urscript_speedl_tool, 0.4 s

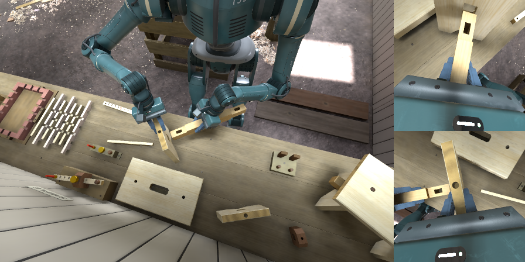R -209 649 251, 16 90 -40, -93 1 -36, 22. L -68 710 280, -55 81 -20, -35 0 94, 30. Base. Camera 826, -9 94 34, 100 9 0

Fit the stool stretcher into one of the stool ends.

speedl(in_tool([-0.002, 0.000, 0.005, 0.00, 0.00, 0.00]), a=5) # right
rq_move(253) # right
speedl(in_tool([0.024, 0.001, 0.017, 0.03, 0.00, -0.01]), a=5) # left
rq_move(255) # left
set_base([0.000, 0.000, 0.000])
